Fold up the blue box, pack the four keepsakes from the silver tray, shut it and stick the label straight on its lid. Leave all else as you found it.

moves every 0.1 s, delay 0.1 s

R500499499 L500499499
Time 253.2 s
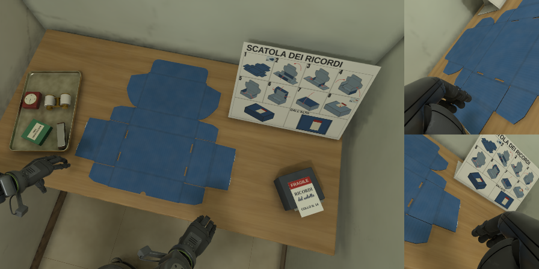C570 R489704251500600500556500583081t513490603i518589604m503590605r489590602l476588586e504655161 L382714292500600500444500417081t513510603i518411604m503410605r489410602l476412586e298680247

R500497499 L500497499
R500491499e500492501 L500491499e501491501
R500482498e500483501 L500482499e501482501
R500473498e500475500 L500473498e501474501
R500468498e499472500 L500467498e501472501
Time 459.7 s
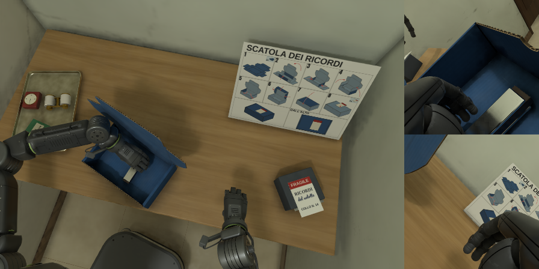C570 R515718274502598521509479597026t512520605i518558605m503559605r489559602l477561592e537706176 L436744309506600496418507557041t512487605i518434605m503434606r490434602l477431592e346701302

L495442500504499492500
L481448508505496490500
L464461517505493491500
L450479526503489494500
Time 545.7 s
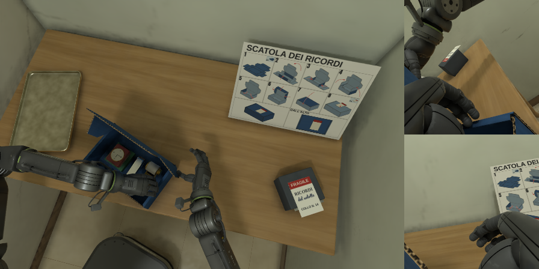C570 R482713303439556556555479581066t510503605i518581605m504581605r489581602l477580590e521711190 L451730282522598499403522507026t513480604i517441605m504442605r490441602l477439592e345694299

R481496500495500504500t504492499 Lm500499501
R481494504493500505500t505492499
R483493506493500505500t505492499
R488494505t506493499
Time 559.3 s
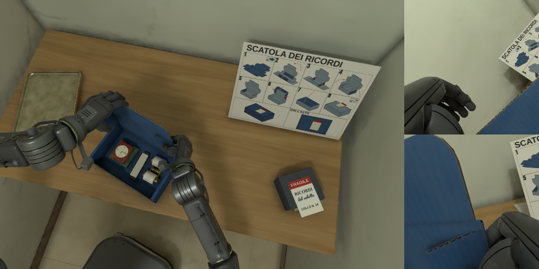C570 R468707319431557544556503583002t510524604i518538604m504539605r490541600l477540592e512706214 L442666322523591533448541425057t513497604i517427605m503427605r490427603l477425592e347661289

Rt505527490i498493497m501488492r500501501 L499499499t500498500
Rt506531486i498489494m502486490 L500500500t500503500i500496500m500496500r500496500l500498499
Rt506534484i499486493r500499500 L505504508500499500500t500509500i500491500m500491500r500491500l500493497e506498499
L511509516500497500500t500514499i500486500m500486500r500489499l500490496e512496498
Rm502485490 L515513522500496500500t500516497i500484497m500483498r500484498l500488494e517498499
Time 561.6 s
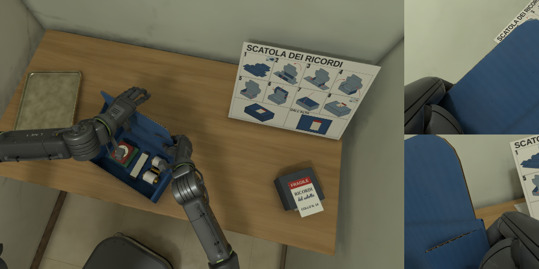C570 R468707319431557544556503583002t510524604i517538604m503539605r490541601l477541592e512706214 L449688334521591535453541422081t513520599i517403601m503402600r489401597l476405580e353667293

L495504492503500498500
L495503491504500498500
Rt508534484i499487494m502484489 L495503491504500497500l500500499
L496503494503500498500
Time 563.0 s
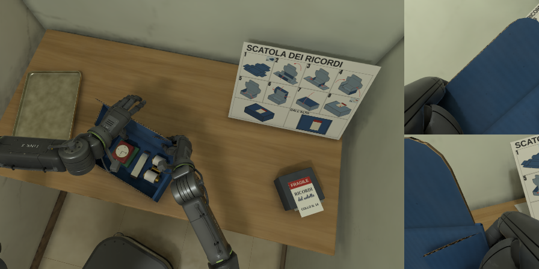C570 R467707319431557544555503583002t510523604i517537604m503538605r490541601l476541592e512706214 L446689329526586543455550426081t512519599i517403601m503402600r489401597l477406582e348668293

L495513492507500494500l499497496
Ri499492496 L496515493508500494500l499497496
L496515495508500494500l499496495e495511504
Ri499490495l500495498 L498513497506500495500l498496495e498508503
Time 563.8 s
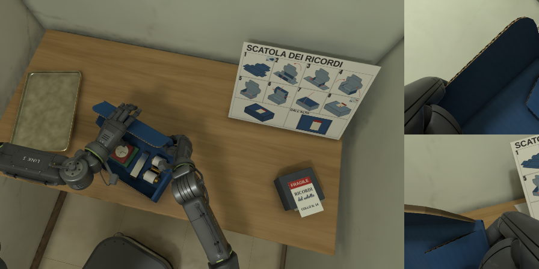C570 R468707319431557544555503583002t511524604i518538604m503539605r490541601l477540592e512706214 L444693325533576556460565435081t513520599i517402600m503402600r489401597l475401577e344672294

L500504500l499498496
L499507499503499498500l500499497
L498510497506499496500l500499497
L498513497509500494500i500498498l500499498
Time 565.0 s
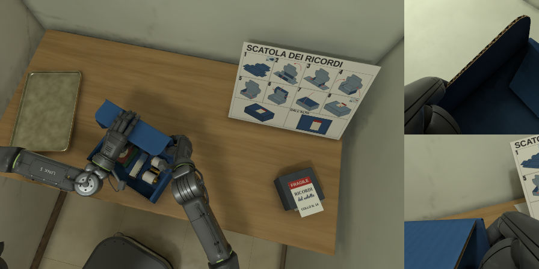C570 R468707319431557544556503583002t511524604i518539604m503539605r490541601l477540592e512706214 L444702326544551574474586456081t512519599i517402600m503402600r489401597l476401577e345683297

Li501498497l499499497
hold
Li501501498
Li500502500l500499499
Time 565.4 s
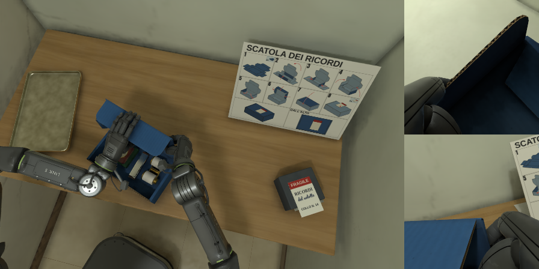C570 R468707319431557544555503583002t511524604i517539604m503539605r490541601l477540592e512706214 L444703326545547576476588460081t513519598i518400597m503401600r489401597l475401575e346686298

L500500499499500500500t500498501i500502502m501500500l499493493
L498494497495501503500t500493504i500507505l499494495
L496487496490502506500t500490505i500499500
L496481495486501509500t500492504i500497497
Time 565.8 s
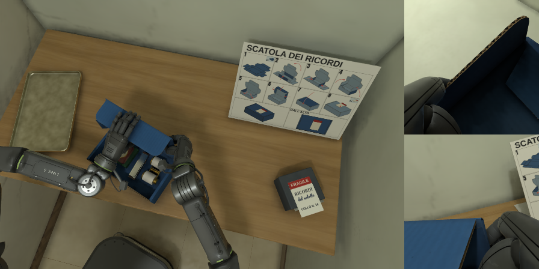C570 R468707319431557544555503583002t512524604i517539604m503539605r490541601l477540592e512706214 L444703326545550574474587457081t512515601i518402599m504401600r489401597l474394569e346685298

L497478495484501510500e493472492
L498477497483500511500t500494502m499500500r500499500
L499475499484500511500t500491501i500498499
L500469499486500509500i500498499
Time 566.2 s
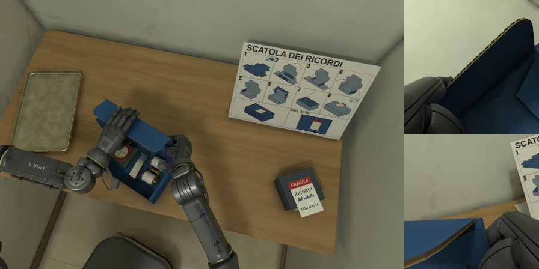C570 R468707319431557544555503583002t512524604i517539604m504539605r490541601l477539592e512706214 L443696325538568562464573442081t512507604i518398596m503401600r489400597l474394569e343677295

L499463497489501506500
L495462489492504504500t500507499
L491465480493508502500e485483490
L489467476494511502500t500510498r500502501e480485489
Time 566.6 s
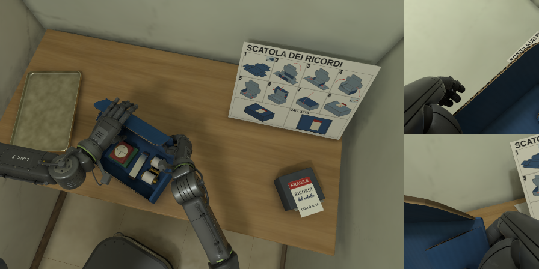C570 R468707319431557544555503583002t512524604i517539604m504539605r490541600l477539592e512706214 L442685323534579552458562434081t512505604i518396595m503401600r489400597l474394569e342669292

L489467477493513502500t500501499i499508505m500507503r500503501l501501501
L496467487493514503500t500504498i500502501m500502501r500504502l501502503
Rm502482486r500499500 L504467500493515504500t500494501i500506504m500507504r500508504l502506507
L512475512495516504500t500499501i500508506m500510504r500512504l502509509
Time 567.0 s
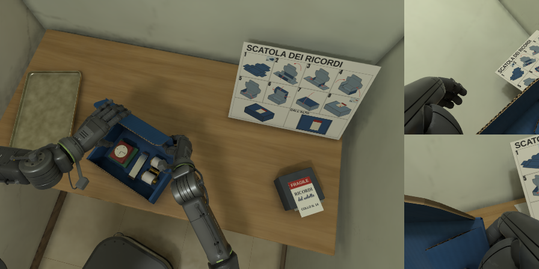C570 R468707319431557544556503583002t512524604i517539604m504538605r490541600l477539591e512706214 L440674316539583539446555436081t512510603i518401597m503404601r489404598l475396571e335664289

L515484518496515503500i500510506m500511503r500511503l502510510
L511493515498510502500i500512505m500511501r500510501l501511509
Lt500495500i500514503m500511500r500511500l500510507
L501499502t500491501i500512501m500512501r500511500l500509506
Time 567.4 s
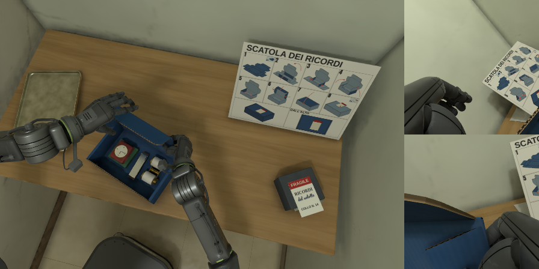C570 R468707320431557544556503583002t512524604i517539604m504538604r490540601l477539591e512706214 L445669321540587529434550443080t512508604i518415605m503417605r489417602l477408583e338664289

Lt500493500m500506500r500505500l500509505
Lt500495500i500503499m500504500r500504500
Lt500496500i500503500r500502500l500506503
Lt500495500i500503500l500507503
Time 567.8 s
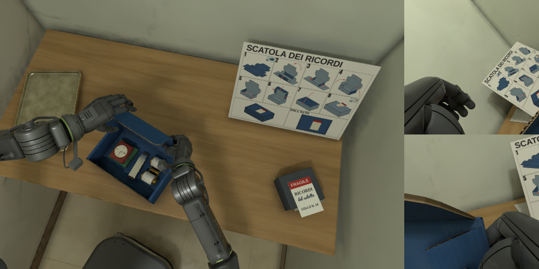C570 R468707319431557544556503583002t512524604i517539604m504538604r490540601l477539591e512706214 L445669321541587529434550444061t512499604i518424605m503426605r490426602l476419589e339664289

Lt500497500i500501500l500502501
Lt501485500i500507500m500505500l501504501
L502501503501502498500t500498500i500501500m500501500
R500500499 L507502511502504496500t500491500i500505500m500502500
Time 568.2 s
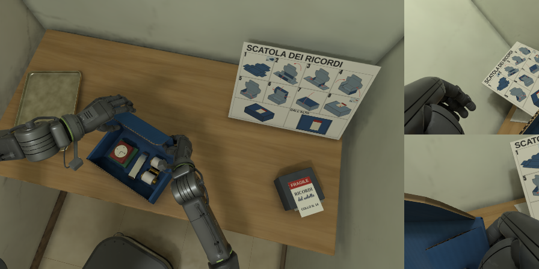C570 R468707319431557544556503583002t512524604i517539604m504538604r490540601l477539591e512706214 L445669322541587529434550444048t513490605i518429606m503429605r490427602l477424591e339664289

R500502499 L510507517502506495500t500505500i500498500m500498500
R500503499 L510513517500505495500e505512507
R499502499 L506519510497504499500e503510505
R499502499t506533485i499489495r500499500 L500522500494502504500e502505503
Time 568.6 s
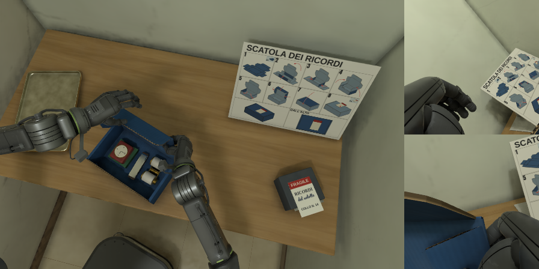C570 R468707319431557544556503583002t512524604i517539604m504538604r490540601l478539591e512706213 L448672327547584527433554448052t513492605i518428606m503428605r490427602l477425591e340667291

L497523494492501508500e504502502
L498525493491500512500e508500501
R499503500 L499526495490500513500e512500502
L501527498490500513500t500503500e514501502
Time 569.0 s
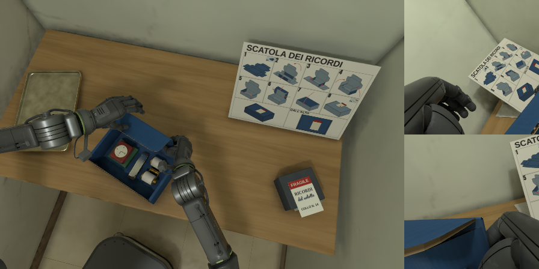C570 R468707319431557544555503583002t512524604i516538604m504538604r490540601l478539591e512706213 L448680325538590518428542445052t513492605i518428606m503428605r490427602l477425591e341668292

L501526499491500511500
R500504500 L501524500493500510500
Rr500498499l498498499 L501519500495500508500t500504499
Lt500505499
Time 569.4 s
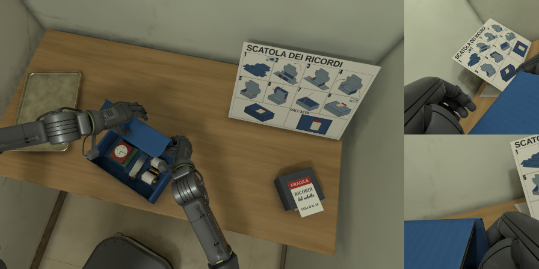C570 R468707319431557544555503583002t512523604i516538604m504538604r490540601l478539591e512706213 L447689325526596509423526441051t513491605i518428606m503428605r490427602l477425591e345669293

hold
L500502500500500500500t500505500
hold
hold
R498503498502501498500 L497503496499500501500
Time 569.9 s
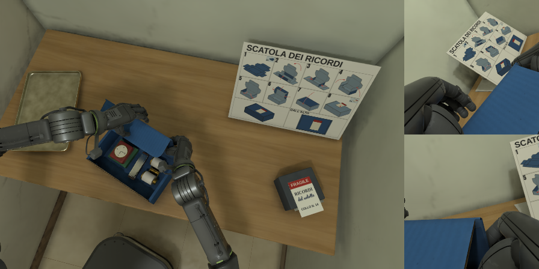C570 R468708319431557544555503583002t512524604i516538604m504538604r490540601l478539591e512706213 L448691324523597506423522441054t513495604i518428606m503428605r490427602l477425591e347669293

R497503496504501497500 L494505492498500503500
R496503494506501496500 L493506490497500504500
R495503494506500495500 L493505490496500505500t499501500
R495502494506500495500 L494505491496500505500
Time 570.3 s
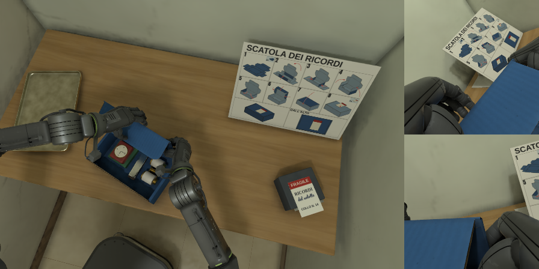C570 R467707318433557548556496583002t512524604i516538604m504538604r490540601l478539591e512707212 L446692322519598504422518440057t513496604i518427606m503428605r490427602l477425591e346669293

R495502494506500495500t505534484l497498500 L495506491497500506500t499499501
R495501493507501495500 L495507490500500509500
R495500493507501496500 L495508489503499511500
L496506492503499509500t500494500i500502500m500501500r500504500l500505500
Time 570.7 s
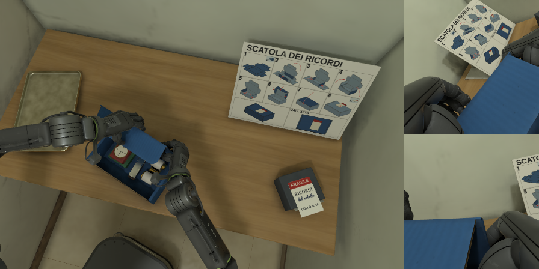C570 R465707316436556552555486582002t512524604i516538604m504538604r490540601l477540592e514709210 L444694319511599501421509440056t513496605i518426605m503428605r490427602l477425591e347668293

R498500497502500499500 Lt501484499i500508500m500504500r500505500
Lt502472496i500514499m500507499
Lt502470494i500517499m500508499
Lt501485497i500512499m500504499
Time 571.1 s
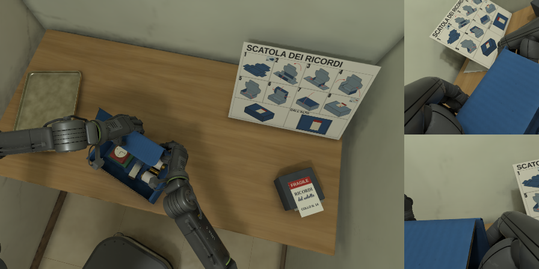C570 R465707315437556554555483582002t511524604i516538604m504538604r490540601l477540592e514710208 L443695317504600503421505439040t514482604i518427605m503431605r490432602l477430591e349666292

Lt500495499i500513499m500507500r500506500l500506500
R500499501 Lt499503501i500511500r500508500l500508500
Lt498506501i500508500m500504500
L499498498t498506501i500506500
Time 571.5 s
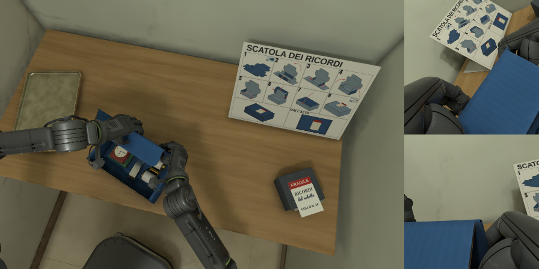C570 R465707315437556554555483582002t511523604i516538604m504538604r490540601l477540592e514710208 L443695317504600503421505439032t514477603i518431605m503435605r490438602l477437591e349666292

R501499500 L499496498t498505501m501501500
L499496498t498504501i500504500m501500500
L499497498t499503500m500501500
Lt499503500
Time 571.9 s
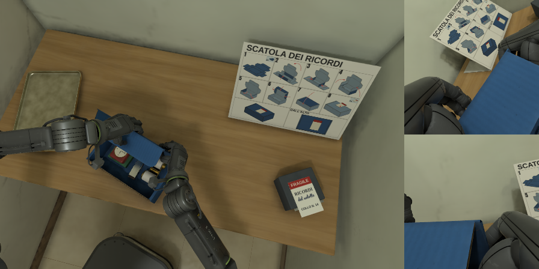C570 R464707315437556554555483582002t511523604i516538604m504538604r490540601l477540592e514710209 L443695317504600503421505439038t513484605i518430606m504435606r490440602l477438591e349666292

hold
hold
Li500504499
Lt499502500
L500500500i500504500
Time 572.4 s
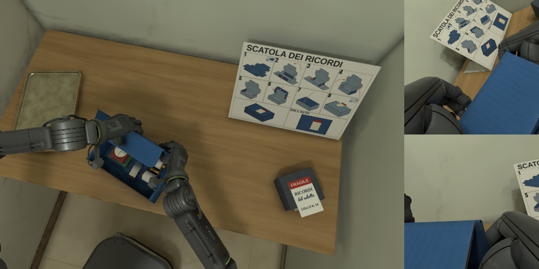C570 R464707315437556554555483582002t511523604i516538604m504538604r490540601l477540592e514710209 L443694317504600503421505439041t513486604i518430606m503435606r490440602l477438591e349666292

L500501501
Ri500490495r501498499l499497499 L501502502501499500500
Lm500501500
hold
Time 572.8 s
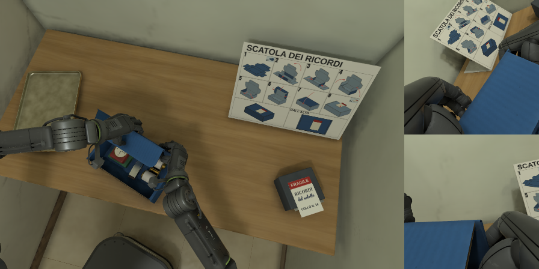C570 R464707315437556554555483582002t511523604i516538604m504538604r490540601l477540592e514710209 L443695318504600503421505439042t513487604i517431606m503435606r490440602l477438591e349666292

Ri499491496m502483487r500498499
hold
Ri499492496
Rt505535484i498495498
Li500501500m500499500r500499500l500499501
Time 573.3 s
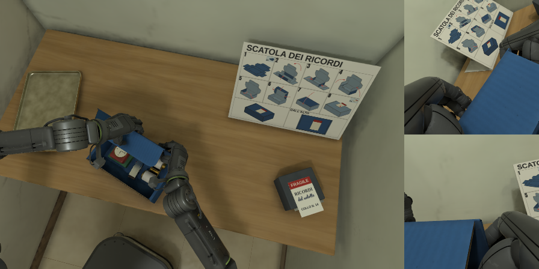C570 R465707315437556554555483582002t511523604i519538604m504538604r490540601l477539592e514710209 L443695318504600503422505438041t513487604i518432606m503436606r490440602l477438591e350666292

L500502500500500500500t499503500i500499500m500496500r500494501l500497501
Ri498493497l499497499 L500503500499500500500t499507501i500496500m500492500r500488500l500488500
L500503499499500501500t500508500i500495499m500491499r500488500l500488499
L500502499t500507500i500495500r500491499l500491499e502498499
Ri498492496 Li500498500r500496500
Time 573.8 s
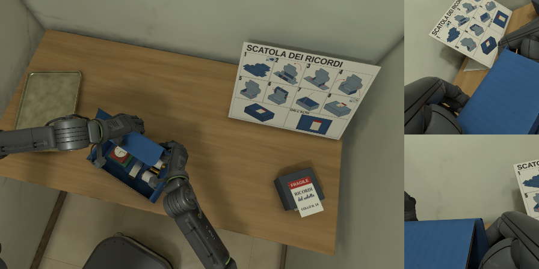C570 R465707315437556554555483582002t511524604i518538604m504538604r490540601l477539592e514710209 L443696318503600502421503438054t513494605i518427605m503427605r490428602l477426592e350666292

Lt500503500l500499500
Ri499490495r500497499
Ri501487493
Ri500488494m502483486 Lt499500500
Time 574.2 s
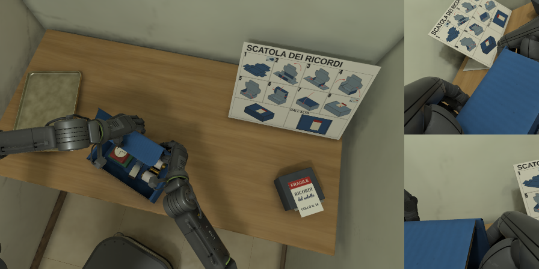C570 R465707315437556554555483582002t511524604i517538604m504538604r490540601l477539592e514710209 L444696318503600502421503438060t513498604i518426605m503425605r489425602l477424591e350665292

Rt503520494i499494497m501490493r501499499l500498499 Lt499499500
Rt500502500i499499500m500499500r501500500l499500500
Rt500499500i498501500m500501500r500501500l500501500 Lt499498500
Rt500499500i499502500m500502500r500502500l499502500
Rt500499499i499503500m500502499r500503500l500503500
Rt500499499i500503500m500502499r500503500l500503500 Lt499498500
